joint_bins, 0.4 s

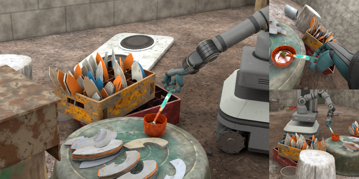R joints -98 61 -56 91 12 36 87, 413 373 335, 11 13 -99, 89 -46 4, 2, tips 16 27 91, 15 47 92, 5 38 53. Torso joints 20. Camera 193 1792 1025, 22 -88 -43, -97 -25 2

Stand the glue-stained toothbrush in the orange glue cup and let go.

128 129 129 128 128 127 129 0 128 128 128 128 128 128 128 128 128 128
